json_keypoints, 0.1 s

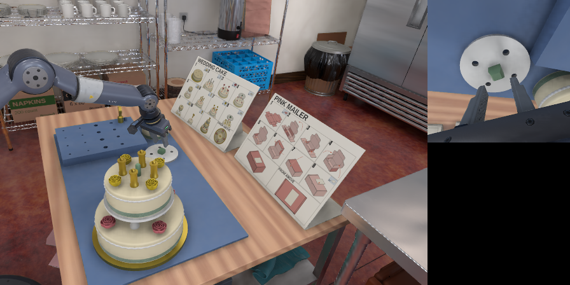R 763 142 841, 30 18 -94, -52 85 -1, 38. Base. Camera 410 -829 1502, 44 72 -53, 88 -47 9
{"arm": {"points": [727.3, 121.3, 953.3, 778.2, 117.7, 840.9, 747.8, 167.2, 840.5]}, "base": [0.0, 0.0, 0.000]}

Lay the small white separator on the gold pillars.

{"arm": {"points": [727.2, 122.3, 947.2, 778.4, 118.8, 834.9, 748.2, 168.4, 834.6]}, "base": [-0.1, 0.0, 0.000]}
